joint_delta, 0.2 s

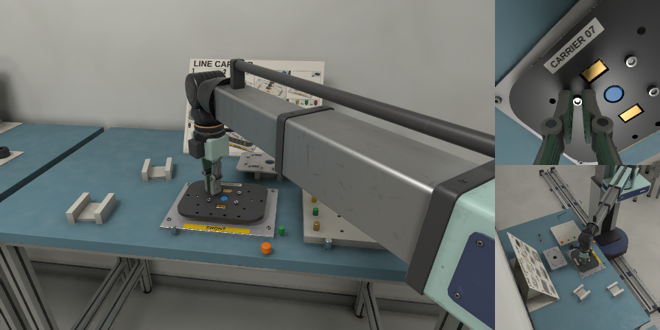R joints 52 90 177 177 0 -90 78, 552 -640 893, 0 0 -100, -77 64 0, 9. Torso joints 630. Base. Camera 385 -22 1279, 12 -88 -46, -99 -14 0

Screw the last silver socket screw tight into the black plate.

R500499500500500500652491 B500500500
